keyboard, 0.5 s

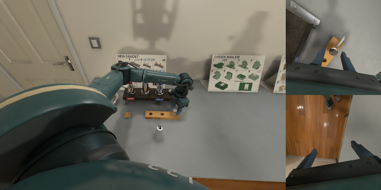R 494 139 -47, 0 100 1, -31 -1 95, 110. L 200 461 408, 0 100 0, 31 0 -95, 50. Base. Head 47 40. Camera 533, 0 64 77, 100 0 0

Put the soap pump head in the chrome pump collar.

L> f23
